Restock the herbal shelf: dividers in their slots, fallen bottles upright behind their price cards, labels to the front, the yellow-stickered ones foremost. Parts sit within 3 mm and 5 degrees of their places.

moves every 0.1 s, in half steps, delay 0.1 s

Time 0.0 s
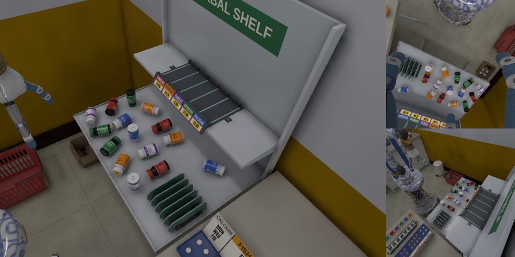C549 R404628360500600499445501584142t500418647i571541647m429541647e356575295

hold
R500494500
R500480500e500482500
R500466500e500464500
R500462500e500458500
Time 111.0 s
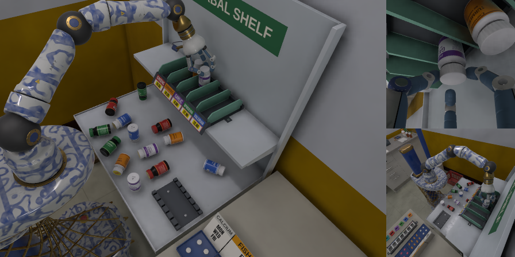C549 R523663466550585484576467556038t500475647i529516648m481510646e418609436

R524520515501508508500
R511514506501504506500
R504512501499502502500
R500508500
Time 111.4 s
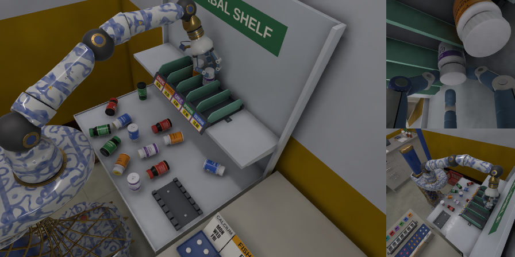C549 R528667468544588480580472552038t500475647i529516648m481510646e434621433

hold
hold
hold
Rt500498499i503502500
hold
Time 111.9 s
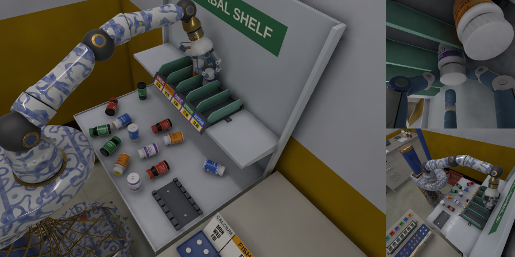C549 R528668468544588480580471552038t500475647i529517648m481510646e434621434

Rt500498499i503502500
Rt500497500i501500500
Rt500495501
Rt500495500i500500499
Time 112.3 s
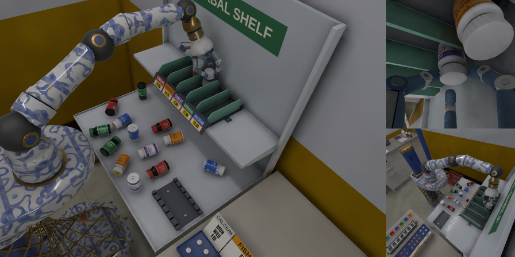C549 R528668468544588480580471552042t500471646i532518648m481510646e434621434

Rt500495500
Rt500495500
Rt500495501
hold
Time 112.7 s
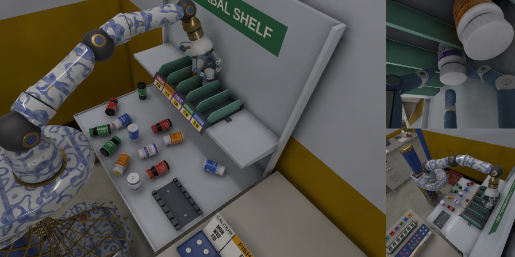C549 R528668468544588480580471552046t500465646i532518647m481510646e434621434

hold
R492488504t500501500i499500500m487508500
R483478504t500497500i503502500m484510500
R464474494502500501500
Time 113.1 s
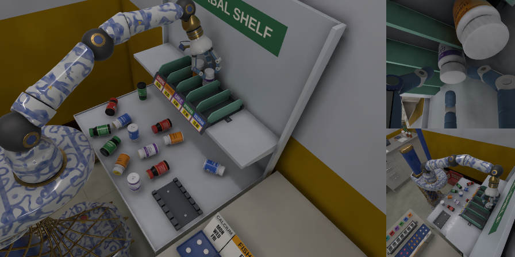C549 R526666469544588480580471552052t500463647i532518647m475514646e433621434

R444476477503498500500e408434521
R416484460504496501500m497502500
R395498445503496503500
R387516439502498504500
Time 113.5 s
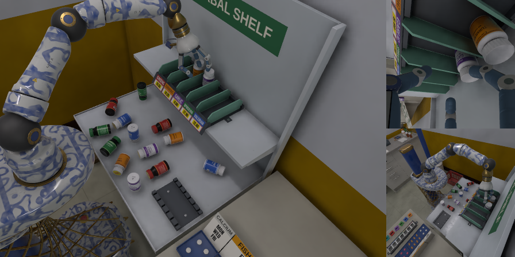C549 R512662463544588484579470553064t500460647i535520647m466520646e415607437

R385532445501498506500
R389550456498500509500e411462476
R391564465498500512500e427480485
R394576475498502512500
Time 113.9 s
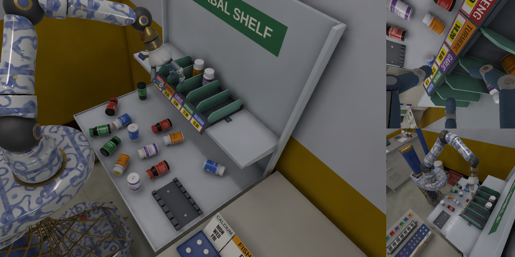C549 R486671452540590486579473554065t500460647i535520647m465520646e391592431

R400584480500502510500
R404590481500502510500
R409590482498502512500
R409594485498500512500
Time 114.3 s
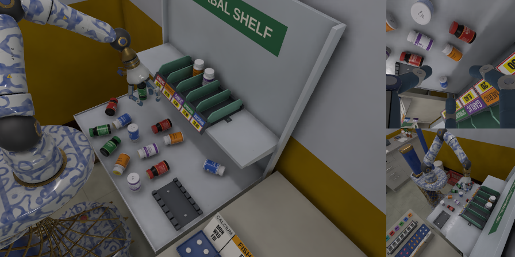C549 R464690448534593486582478554065t500460647i535520647m465520646e379591429

R413594486501500511500
R422586491502500510500
R439576496501500508500e493520518
R457556499501500508500e499518517
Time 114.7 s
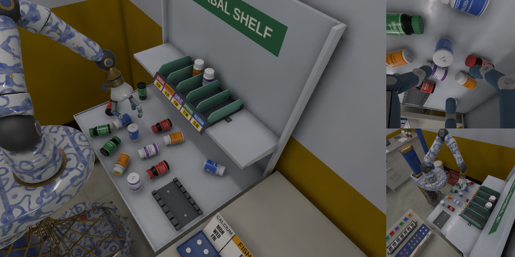C549 R446710445528595486583484554065t500460647i535520647m465520646e374594431

R474534500
R488514498
hold
hold
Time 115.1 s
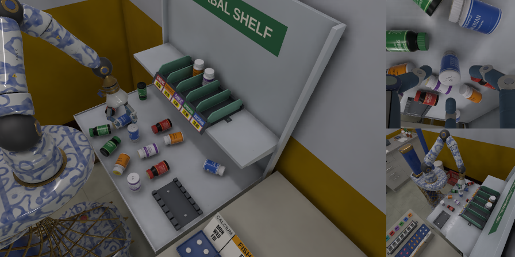C549 R441717445525596487583486554065t500460647i535520647m465520646e374597434

hold
R509506495
R523516488
R536528481499500502500
R542534477
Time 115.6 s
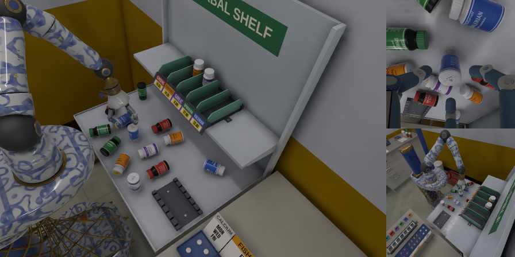C549 R443719444525596487583486554065t500460647i535520647m465520646e377597435

R534532481
R520524488
R508512496
R501504498
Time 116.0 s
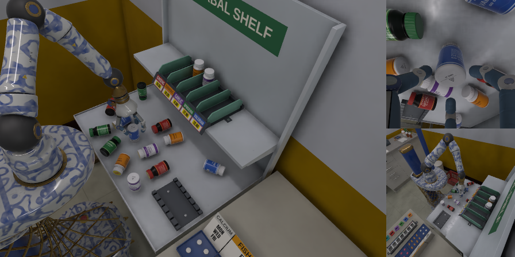C549 R450726440524596486583487554065t500460647i535520647m465520646e387600438

hold
hold
Rt500505500i497498500
hold
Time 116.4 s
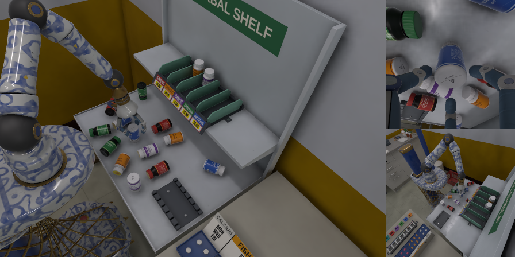C549 R450726440524596486583487554065t500460647i535520647m465520646e388601438

Rt500505500i497498500
Rt500505500i497498500
Ri497498500
Ri497498500
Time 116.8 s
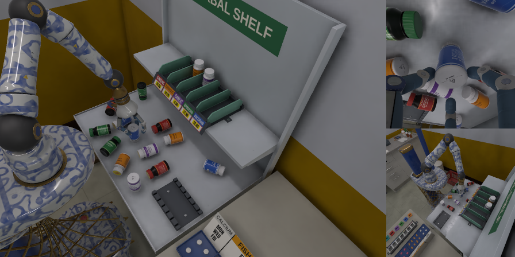C549 R450726440524596486583487554057t500466647i531518647m465520646e388601438

Rt500503499i496498500
hold
Rt500504498i496497499
Rt500505498i496496499
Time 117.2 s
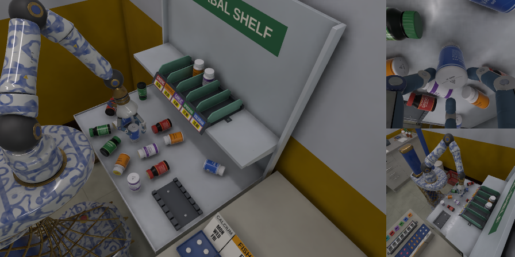C549 R450726440524596486583487554056t500468647i530518647m465520646e388601438

Ri497495499
Rt500504500i497494499
R500498500
R502490501
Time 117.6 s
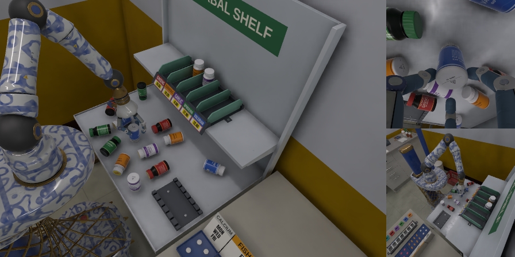C549 R450726440524596486583487554055t500468646i530518647m465520646e388601438

R502484507498502499500
R505484522497508495500
R511486540493514486500
R518488556488522480500
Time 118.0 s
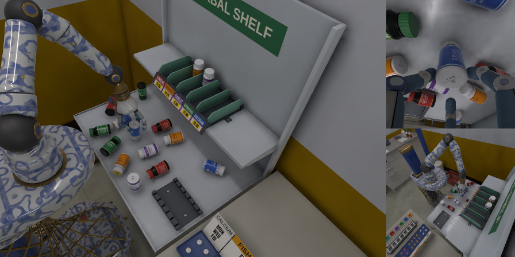C549 R451723443526595483585485551055t500468647i530517647m465520646e384602439

R523490570485526477500
R524494574485528477500
R524498574484526479500
R518504564486522483500
